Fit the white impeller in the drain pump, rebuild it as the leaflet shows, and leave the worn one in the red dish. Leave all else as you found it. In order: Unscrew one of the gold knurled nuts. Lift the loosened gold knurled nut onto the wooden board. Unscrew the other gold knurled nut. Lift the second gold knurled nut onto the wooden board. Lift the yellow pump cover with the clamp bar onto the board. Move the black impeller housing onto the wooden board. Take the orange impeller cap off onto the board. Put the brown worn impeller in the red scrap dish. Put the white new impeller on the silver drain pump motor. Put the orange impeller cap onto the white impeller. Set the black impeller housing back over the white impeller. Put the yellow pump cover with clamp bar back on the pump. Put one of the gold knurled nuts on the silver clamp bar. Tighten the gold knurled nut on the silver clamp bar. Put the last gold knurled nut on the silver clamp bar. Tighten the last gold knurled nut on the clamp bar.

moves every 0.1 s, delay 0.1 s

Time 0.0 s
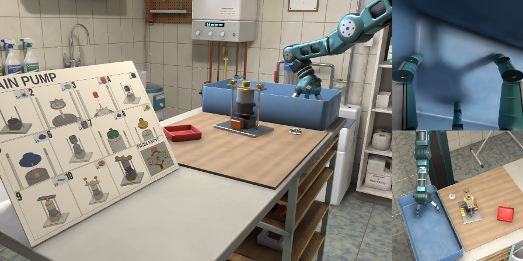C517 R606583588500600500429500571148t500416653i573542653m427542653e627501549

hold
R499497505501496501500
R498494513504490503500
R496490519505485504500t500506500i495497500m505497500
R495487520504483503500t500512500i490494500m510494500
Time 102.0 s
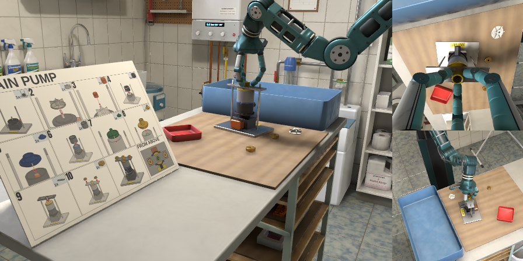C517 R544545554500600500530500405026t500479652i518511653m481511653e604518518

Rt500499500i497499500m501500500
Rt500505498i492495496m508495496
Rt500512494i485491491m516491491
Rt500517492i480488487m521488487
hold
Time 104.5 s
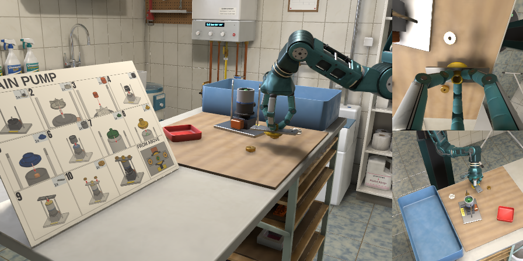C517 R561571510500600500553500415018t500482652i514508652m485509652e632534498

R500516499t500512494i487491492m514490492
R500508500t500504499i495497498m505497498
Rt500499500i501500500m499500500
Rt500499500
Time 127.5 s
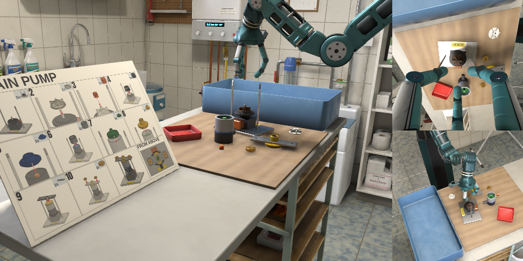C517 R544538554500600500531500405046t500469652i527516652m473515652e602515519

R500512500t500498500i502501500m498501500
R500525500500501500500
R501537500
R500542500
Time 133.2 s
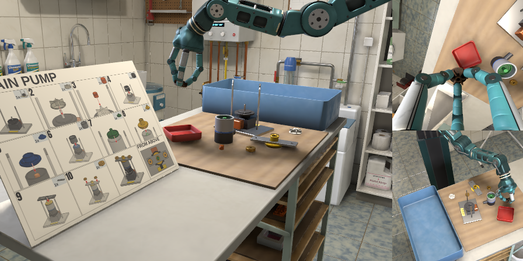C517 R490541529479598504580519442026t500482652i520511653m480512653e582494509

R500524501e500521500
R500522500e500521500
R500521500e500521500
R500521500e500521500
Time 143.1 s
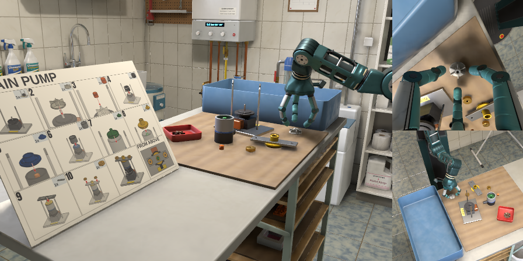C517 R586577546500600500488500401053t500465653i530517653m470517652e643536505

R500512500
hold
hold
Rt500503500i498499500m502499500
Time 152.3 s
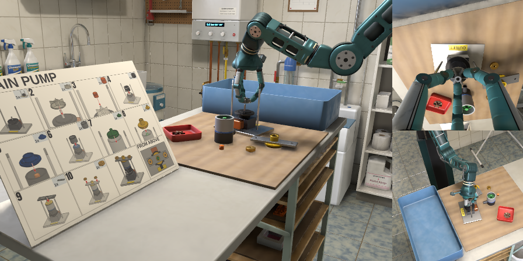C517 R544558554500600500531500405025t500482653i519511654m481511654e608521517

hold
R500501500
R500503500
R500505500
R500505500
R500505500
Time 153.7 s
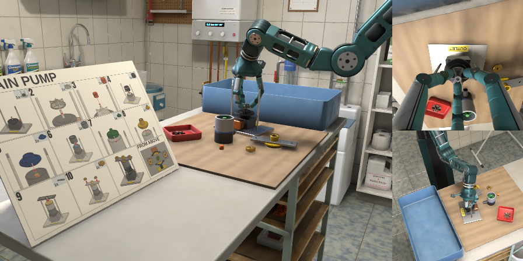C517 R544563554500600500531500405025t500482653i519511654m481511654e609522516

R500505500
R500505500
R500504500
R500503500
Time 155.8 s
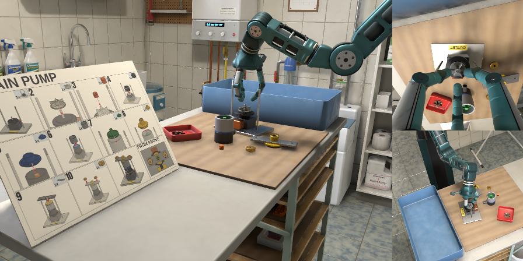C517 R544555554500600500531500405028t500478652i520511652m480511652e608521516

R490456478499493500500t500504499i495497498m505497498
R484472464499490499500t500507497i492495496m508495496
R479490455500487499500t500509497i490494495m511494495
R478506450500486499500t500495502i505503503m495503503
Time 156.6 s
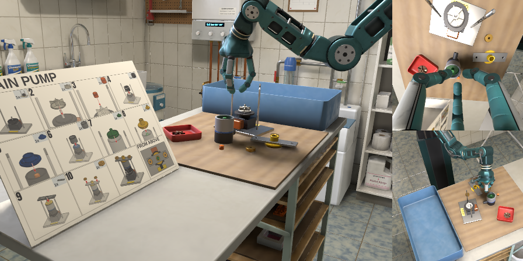C517 R530546523501600501558500419025t500479652i518510652m482510652e600516505

R482532458499488501500
R483535463499490501500
R486536469500491501500
R490532478500494501500
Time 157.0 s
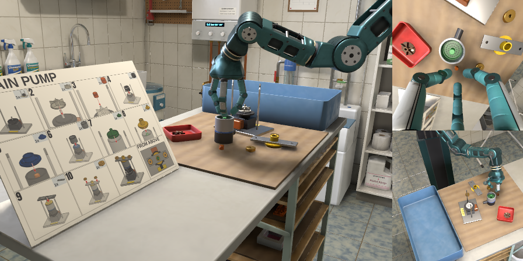C517 R523560506501600500571500430026t500478652i519511652m482511652e600516498

R495523489500497501500
R498513497
hold
hold
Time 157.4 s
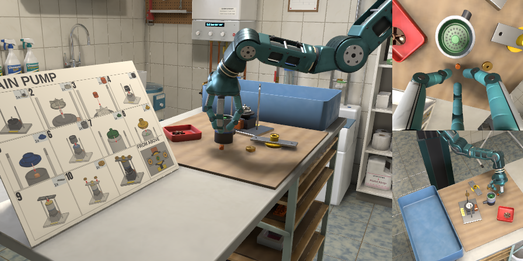C517 R521569502500600500574500433026t500478652i519511652m481511652e599516495

hold
hold
hold
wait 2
R500510500
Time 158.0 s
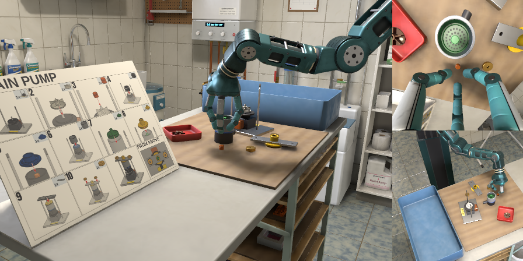C517 R521569502500600500574500433026t500478652i519511652m481511652e600516495

R500519500
R501526501
R500526501
R500522500
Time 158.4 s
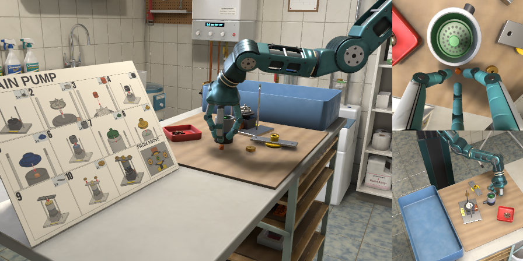C517 R521577502500600500574500433026t500478652i519511652m482511652e600516495

R500515500
R500508500
hold
hold
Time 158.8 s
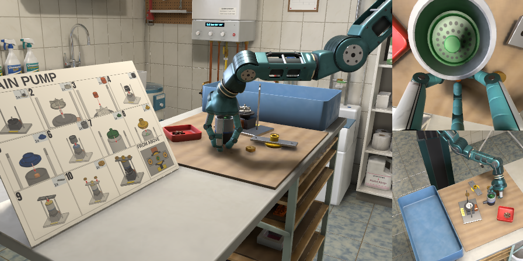C517 R521582502500600500574500433026t500478652i519511652m482511652e599516495

Rt500502500i498499500m502499500
Rt500505500i496498500m504498500
hold
Rt500505500i496498500m504498500
Rt500504500i496498500m504498500
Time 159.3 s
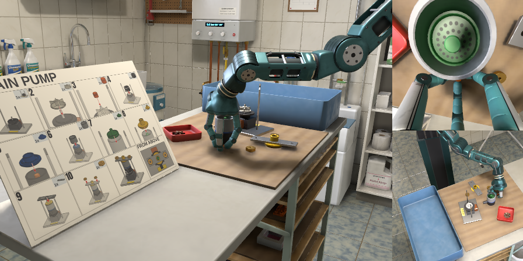C517 R521582502500600500574500433018t500483652i515509652m485509652e599516495

Rt500504500i496498500m504498500
Rt500504500i496498500m504497500
Rt500505500i498499500m502499500
Rt500505497i493496496m507496496
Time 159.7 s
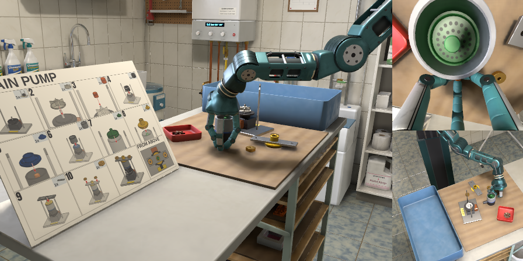C517 R521582502500600500574500433011t500487653i513507653m488507653e599516495

Rt500510494i485491491m515491491
Rt500514491i479488486m521488486
hold
hold
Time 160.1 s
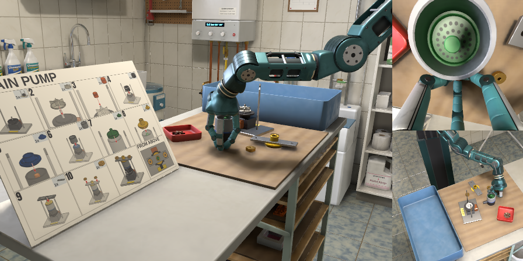C517 R521582502500600500574500433008t500489651i511506652m489506652e599516495

R500488500
R500475501
R502462506500501500500
R506455513499503499500
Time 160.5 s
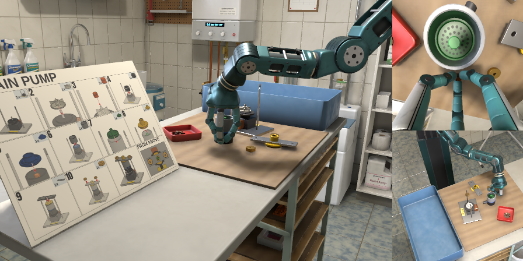C517 R521576502500600500574501433008t500489651i511506652m489506652e600516495

R510454521499506499500
R512458528500508500500
R515464534500510500500
R517468538500511499500
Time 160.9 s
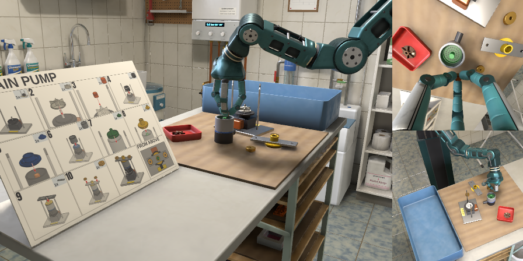C517 R525557512499600500567501426008t500489651i511506652m489506652e601517499

R518473541500512499500
R518477543500512499500
R520482546500513499500
R520488547500513499500
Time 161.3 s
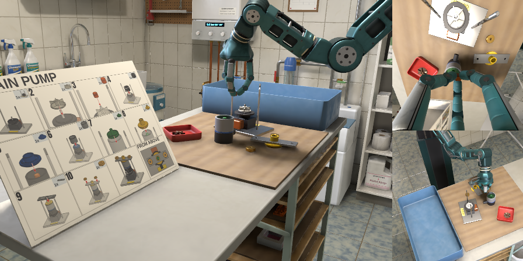C517 R532546529500600499554500416008t500489651i511506652m489506652e601517506

R521497547501513499500
R520506546501513500500
R517519538500511500500
R513530529500508500500
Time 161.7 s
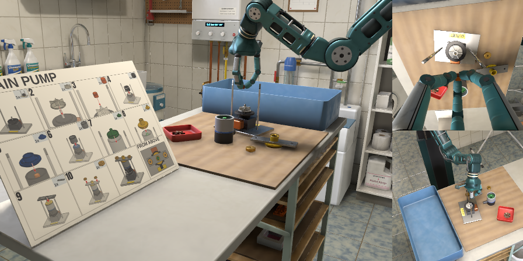C517 R541546548500600500537500407008t500489651i511506652m489506652e603518514

R508530516t500512494i480490487m520490487
R503523506501502500500i480490487m520490487
R500513501i480490486m520490486
Ri480490487m520490487
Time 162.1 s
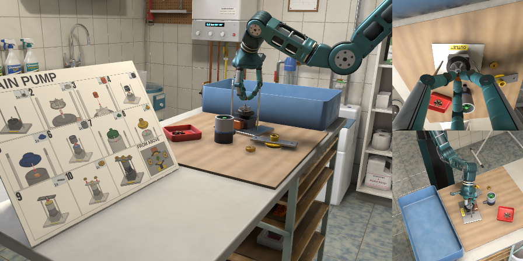C517 R543557555500600500531500405008t500489651i511506652m489506652e608521517

Ri480490487m520490487
Rt500513493i480490487m520490487
Ri480490487m520490487
Ri480490487m520490487
Ri480490487m520490487
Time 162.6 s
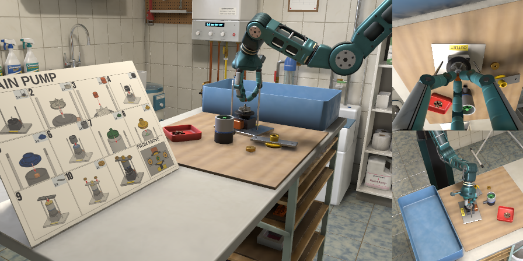C517 R543558554500600500531500405008t500489652i511506652m489506652e608521517

Ri480490487m520490487
Ri480490487m520490487
Ri480490487m520490487
Ri480490487m520490487
R501502499i480490487m520490487
R501504499i480490487m520490487
R500505499i480490487m520490487
R500505500i480490487m520490487
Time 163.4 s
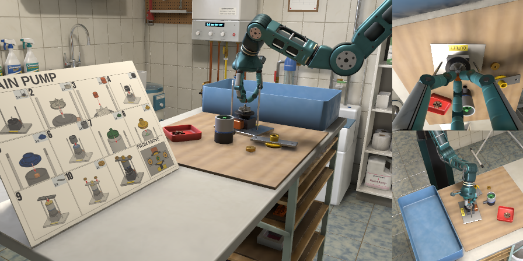C517 R544559554500600500531500405008t500489652i511506652m489506652e609521516

R500504500i480490487m520490487
R500504500i480490487m520490487
R500503500i480490487m520490487
R500504500i480490487m520490487
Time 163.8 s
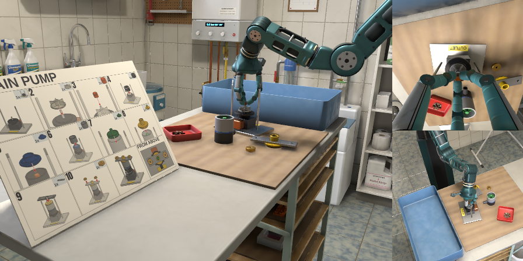C517 R544561554500600500531500405008t500489652i511506652m489506652e609522516

R500504500i480490487m520490487
R500504500i480490487m520490487
Ri480491487m520490487
Ri480491487m520491487
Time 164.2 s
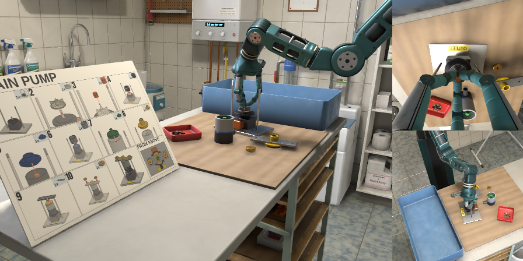C517 R543562554500600500531500405008t500489651i511506652m489506652e609522516

Ri480491487m520491487
Ri480491487m520491487
Rt500514492i478489486m523489485
R500504500t500517490i475488483m525488482
R500507500i475487482m526487481
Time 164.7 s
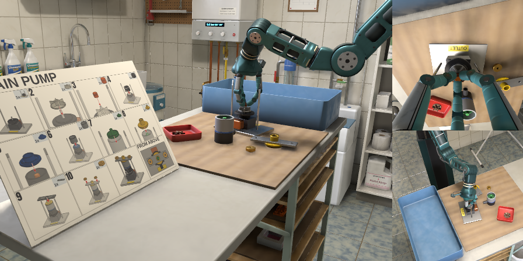C517 R543562554500600500531500405008t500489651i511506652m489506652e609522516

R500509500i474487482m526487481
R500510500i474487482m526487482
R500510500i474487482m526488482
Ri474487482m526488482
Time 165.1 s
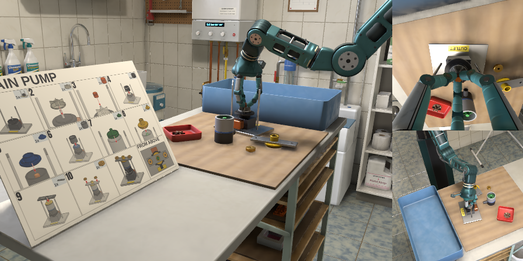C517 R543563554499600501531501405007t500490651i511506651m489506651e609522516

Ri474487482m526488482
Ri474488482m526488482
Ri474488482m526488482
R500504500i474488482m526488481
R500500499i474488482m526488481
R500497500i474488482m527488481
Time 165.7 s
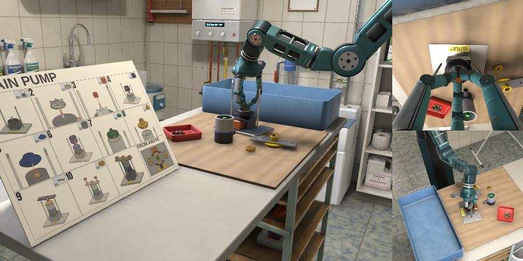C517 R543563554499600500532501405007t500490651i511506651m489506652e609522516

R500495500i474488482m527488481
Ri474488482m527488481
R500496500500500500500i474488482m527488481
Ri474488482m527488481
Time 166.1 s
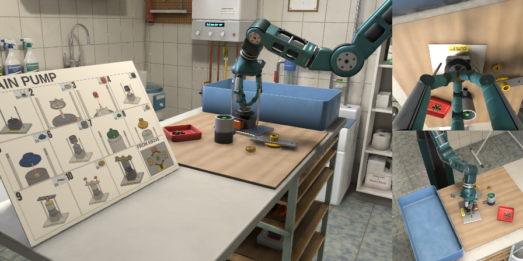C517 R543562554500600500531500405007t500489651i511506651m489506652e609522516

Ri474488482m527488481
Rt500513493i478490486m522490486
R500498500t500505498i491496496m509496496
R500499500t500499500i500500499m499500500
Rt500499500i501500500
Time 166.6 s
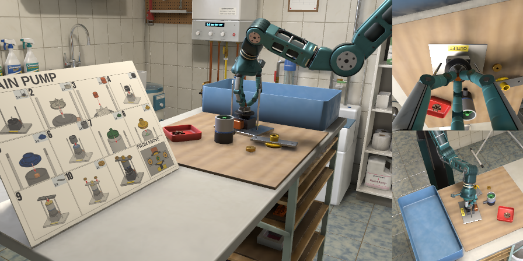C517 R543562554500600500531500405009t500489652i512507652m488507652e609522516

Rt500498499i501501499m499501499
Rt500498499i501501499m499501499
R501499500t500499499i500500499
R501488500t500493501i505503500m495503500
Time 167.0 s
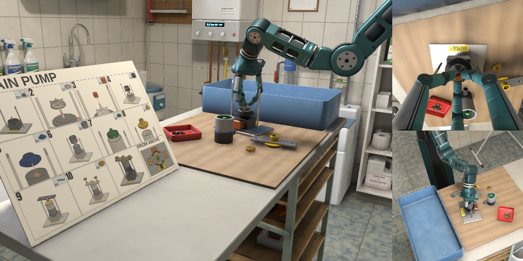C517 R543562554500600500531500405014t500486651i514508652m486508652e609522516

R501475500t500487502i510506501m490506501
R500460499t500482502i515509501m485508501
R499452498t500481501i516509501m483510501
R494455489t500482500i517510500m483510500
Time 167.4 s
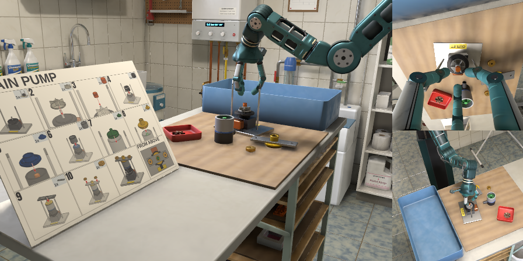C517 R543549554500600500531500405042t500470653i525514652m475514653e607520517

R488466479500499499500t500488500
R481488467500498499500
R476508459500497500500
R475523457500497500500
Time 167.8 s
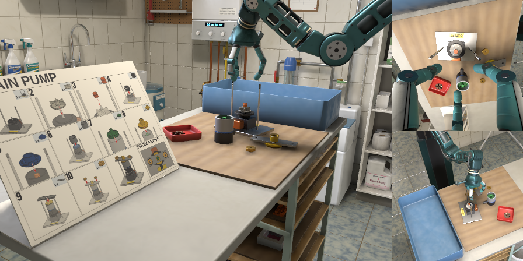C517 R538539544500600500533500406073t500456653i539522652m461522652e599514515

R476530459
R478534463499498500500
R480534466
R484529473500498501500
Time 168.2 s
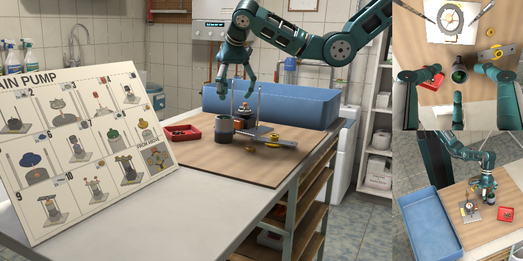C517 R528552527501600500536500407074t500455653i539523652m461523652e597514506

R489522480500498501500
R494512489
hold
hold
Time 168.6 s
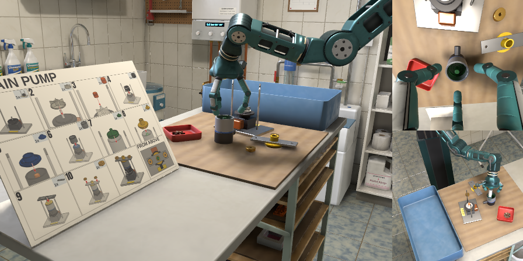C517 R524560520500600500538500408074t500455653i539523652m461523652e596513502

hold
R500500500
hold
hold
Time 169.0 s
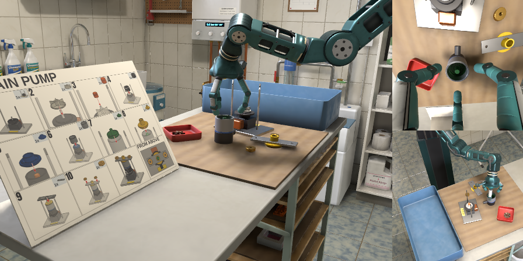C517 R524559520500600500538500408074t500455653i539523652m461523652e596513502

hold
hold
R500509501500502500500
R500519501500503500500
R500525500500503500500
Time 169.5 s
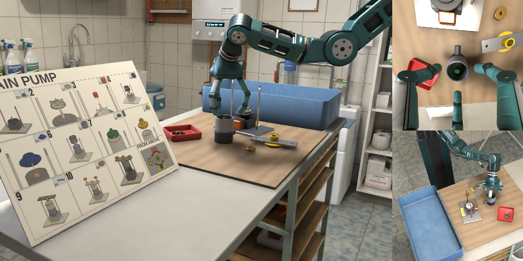C517 R524561520500600500537500407074t500455653i539523652m461523652e596513502

R500526500
R500527500500501500500
R501526500
R500521500
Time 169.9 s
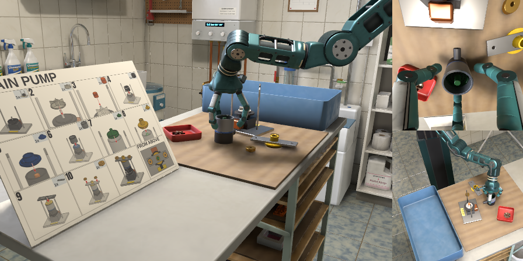C517 R524572520500600500534500406074t500455653i539523652m461523652e596513502

R500515500
R500507500
hold
hold
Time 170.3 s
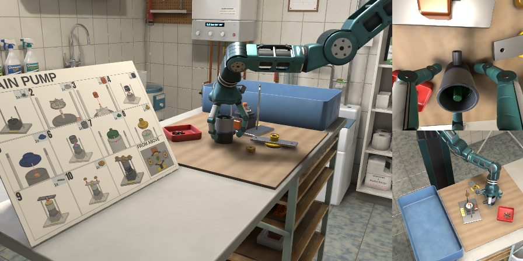C517 R524578520500600500534500406074t500455653i539523652m461523652e595512502

Rt500504500i498499500m502499500
Rt500506500i496498500m504498500
hold
Rt500506500i496498500m504497500
